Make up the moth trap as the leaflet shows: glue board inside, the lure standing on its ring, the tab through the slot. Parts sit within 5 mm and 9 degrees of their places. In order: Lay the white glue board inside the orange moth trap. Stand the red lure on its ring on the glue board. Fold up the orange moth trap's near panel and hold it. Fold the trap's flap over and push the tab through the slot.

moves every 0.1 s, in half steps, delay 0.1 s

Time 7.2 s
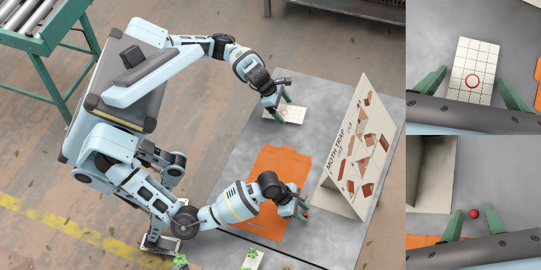C554 R529941471554583489479500402040e428919459 L523937581546587484468500405098e463915654

hold
R500500500500500500472 L500500500500498500481
hold
hold
hold
hold
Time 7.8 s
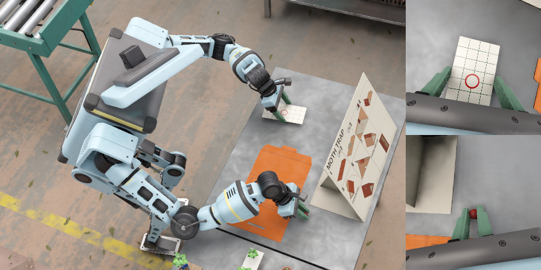C554 R529941471554583489479500402014e428919459 L523937581547587485469500405082e463915654

hold
R500500500500500500497
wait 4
R500470500 L500468500
R499438504500498500500 L501442498500496500500
R500418520500494500500 L506444489500474500500
R501422544500486500500 L509466479502450501500e532464446
R503446584500472500500 L513488474503438500500e534450443
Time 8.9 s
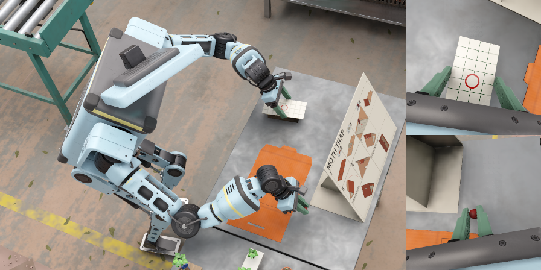C554 R529930473554583490481500402014e430915459 L523929580548587488477500403082e466912651

R503472616499462502500 L513504474501436498500e530446445
R502490636499458502500 L509512479500442500500e525454446
R503498639500456500500 L508508483500452500500e518462451
R502502636500456500500 L503504490500470500500e510476467
R501500628500458500500
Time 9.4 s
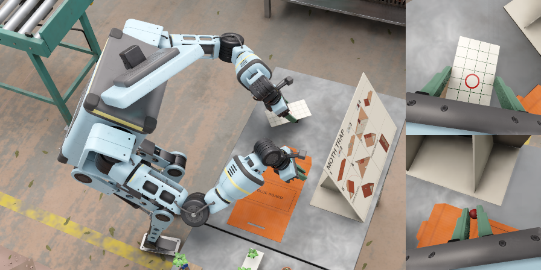C554 R530922507554584510519500402014e439912471 L526929574546587516533500405082e473898635

R500500607502466501500
R500500578503476500500
R501500541501486498500
hold
hold
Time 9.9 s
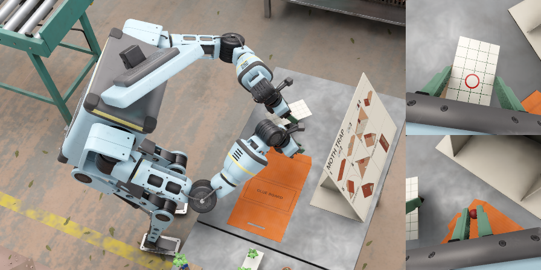C554 R530922528550583523541500409014e443911479 L526929574546587517535500406082e473898635

hold
hold
hold
B500502494
R500500500 B499506484
B499510472
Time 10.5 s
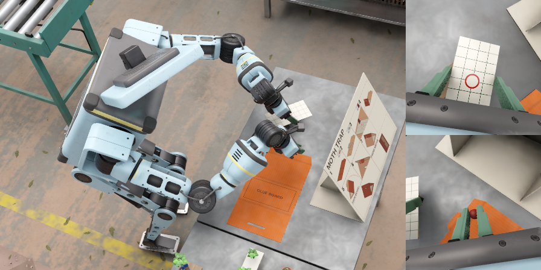C554 R529923525551583522540500408014e441911478 L526929571546587516532500405082e475898633

B499515461
B500519451
B500522442
B499525435
B499527429
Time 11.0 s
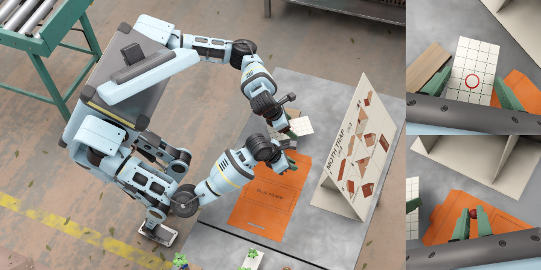C554 R520923504554583512521500402014e424911475 L526929550548587507514500401082e487898621

L500500500 B499528425
B500529423
B500530422
B500529423
B500528426
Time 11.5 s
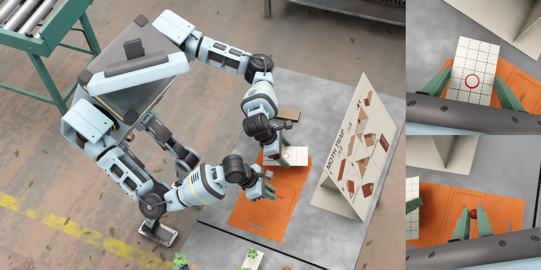C554 R498922478555583496492500400014e398911476 L517929519548587492485500401082e500898598

B500526431
B499524437
B499521444
B499518453
B499514464
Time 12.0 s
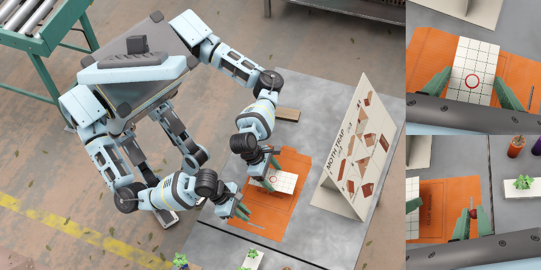C554 R478922462553583484471500404014e381911482 L505929499546587482464500407082e505898581

B500509475
B500505486
hold
hold
hold
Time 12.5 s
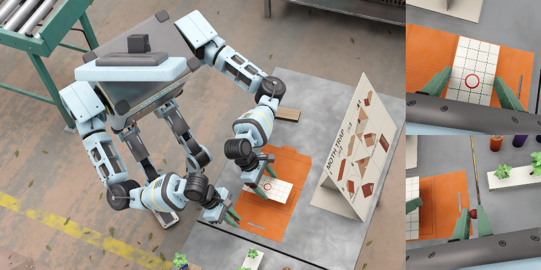C554 R471922458552583481465500406014e375911485 L501929494544587479458500409082e507898574

hold
L505522493498502502500e505500505
L509546489495502505500e510502513
L512560486493502507500
L510562485493502507500
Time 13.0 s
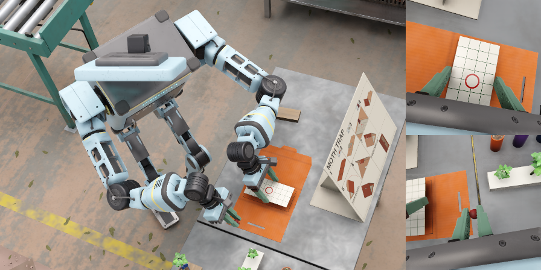C554 R471922458552583481465500406014e375911485 L502935492542588477457497410082e507898575

L507554491497502504500
L503538496
L504540498
hold
hold
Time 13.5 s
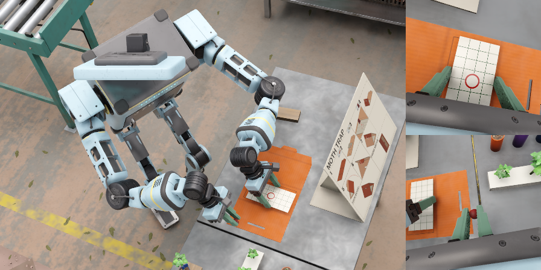C554 R471922459552583481465500406014e375911485 L503941490542588476456496410082e507901575

hold
L501528506495500507500
L499520512495498507500
L498528514495496507500
L497538512
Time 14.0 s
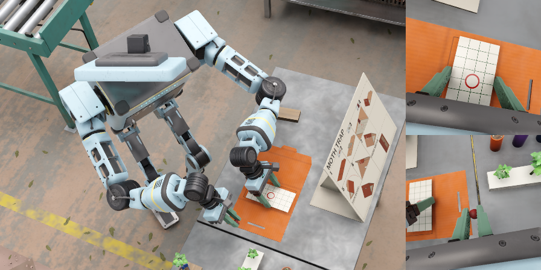C554 R471923458552583481465500406014e375911485 L503940491542587475457495410081e508902576

L497540510
L497542510
hold
hold
L496530519501496510500
L495522525501494512500
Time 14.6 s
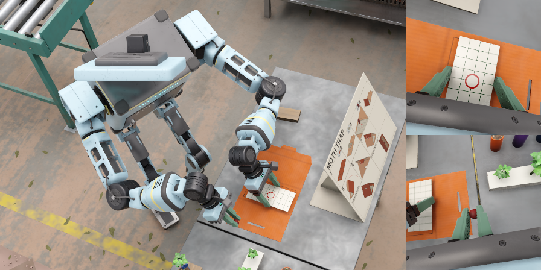C554 R471922459552583481465500406014e375911485 L503940491543587475457495410081e508902577

L495530523
L496538515
L497542510
L497542510
L497542510501496508500
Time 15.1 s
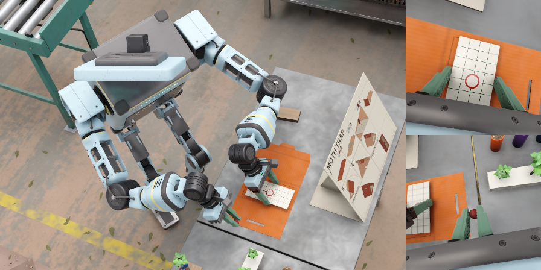C554 R471922459552583481465500406014e375911485 L502940494542587475458495409081e508902578

hold
L497540510
L494530517
L493522523499494510500
L494530521
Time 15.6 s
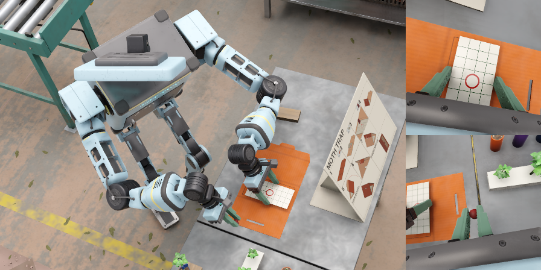C554 R471922459552583481465500406014e375911485 L502941494543587476458496409081e508902578

L496540515
L497542512
hold
hold
L497542510501496508512
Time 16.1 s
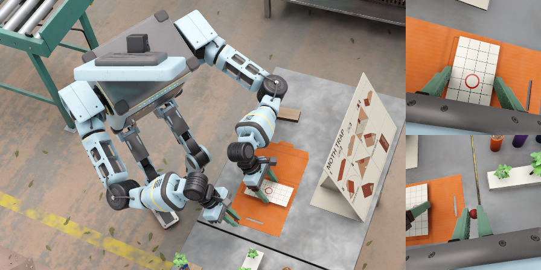C554 R471922459552583481465500406014e375911485 L502941496543587476459495409081e509903579

hold
hold
hold
L502528514
L504502514499496510500
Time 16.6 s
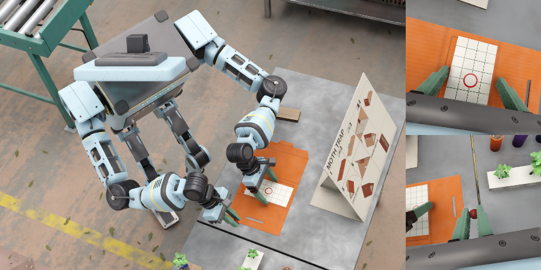C554 R471922459552583481465500406014e375911485 L501941495543587477459496409091e509903578

L507478521497508508500
L507458537492528503500
R507500511 L503458554490544497500
R522504532 L502478564489554495500
R541510553 L502494566489558495500e548490615
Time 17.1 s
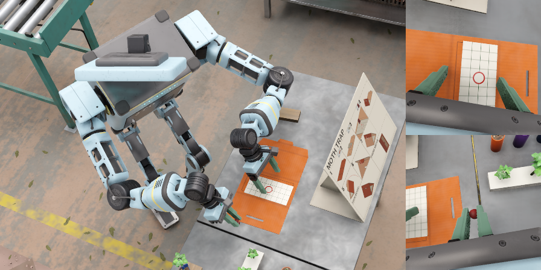C554 R472922459552583481465500406014e375911485 L502934504537587467443493418093e516901590

R557512574 L504498568489558493500e539488620
R565512585498498500500 L503498570491556493500e529484621
R567512589 L499500571491556495500
R567512589 L498500569491558495500
R567512587 L501500570491558493500
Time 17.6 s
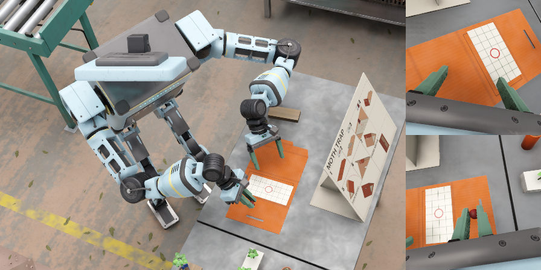C554 R488925481552583481466499406014e390911495 L502933525515581443407493465093e526896629

R560510575500498498500 L500498566491554493500
R545508559e535484524 L497498559493548495500
R527506537e519482510 L497500541496534497500
R512502515500500500500e508490503
L500502502
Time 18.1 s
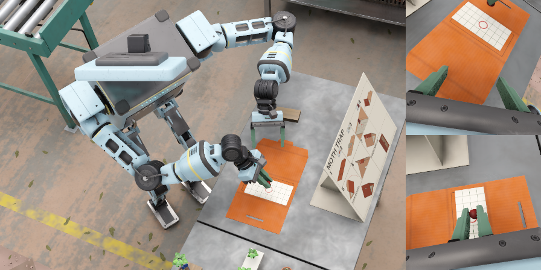C554 R500927497553583481467499406014e399908501 L502933540495576436400497505093e524889649

hold
hold
R486498482 L500500500500500500505
R471498459 L500496498
R454498439 L499474492500494500500
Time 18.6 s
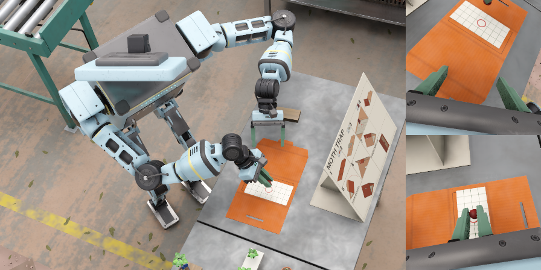C554 R500927496553583481467499406014e398908500 L502933540494576436400497505098e524889649

R445496426 L500454480502484502500
R440494419502498500500 L497464458506464503500
R439494417 L494484434510446503500e516520383
R439496417 L493496424510436503500e509522358
R444496422 L493500424510436503500e494520350
